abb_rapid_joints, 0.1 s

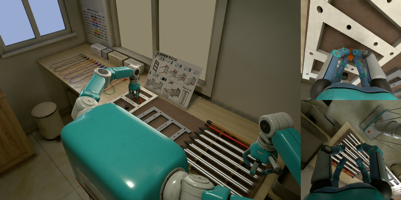R joints 55 90 -28 128 110 -104 -34, 323 -358 280, 0 0 -100, 0 100 0, 40, tips 0 -27 123, 27 0 123, 0 27 123, -27 0 123. L joints 68 61 -84 45 -77 72 -20, 545 538 42, -1 1 -100, 96 -28 -1, 11, tips 0 11 123, 11 0 124, 0 -13 123, -13 0 124. Torso joints 445. Base. Camera -252 -414 946, 56 56 -61, 69 -72 -3
T_ROB_R: MoveAbsJ [55.3,90.0,-28.2,127.8,109.8,-103.5,-34.1], vmax, fine, tool0;
T_ROB_R: g_MoveTo 40.0;
T_ROB_R: Set_thumb [0.0,-26.9,123.1];
T_ROB_R: Set_index [26.5,0.0,123.1];
T_ROB_R: Set_middle [0.0,26.5,123.1];
T_ROB_R: Set_ring [-26.5,0.0,123.1];
T_ROB_L: MoveAbsJ [68.3,60.6,-84.2,45.1,-77.1,71.9,-20.1], vmax, fine, tool0;
T_ROB_L: g_MoveTo 10.6;
T_ROB_L: Set_thumb [0.0,10.6,123.4];
T_ROB_L: Set_index [11.0,0.0,123.9];
T_ROB_L: Set_middle [0.0,-13.4,122.7];
T_ROB_L: Set_ring [-12.7,0.0,123.7];
Set_torso [444.6];
Set_base [0.0,0.0,0.0];

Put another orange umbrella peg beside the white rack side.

T_ROB_R: g_MoveTo 40.6;
T_ROB_R: Set_thumb [0.0,-26.3,122.3];
T_ROB_R: Set_index [27.0,0.0,123.2];
T_ROB_R: Set_middle [0.0,27.0,123.2];
T_ROB_R: Set_ring [-27.0,0.0,123.2];
T_ROB_L: MoveAbsJ [68.3,60.5,-84.3,45.0,-77.1,71.9,-20.1], vmax, fine, tool0;
T_ROB_L: g_MoveTo 14.9;
T_ROB_L: Set_thumb [0.0,13.6,123.4];
T_ROB_L: Set_index [14.0,0.0,123.9];
T_ROB_L: Set_middle [0.0,-16.4,122.7];
T_ROB_L: Set_ring [-15.7,0.0,123.7];
Set_base [-0.2,0.0,0.0];
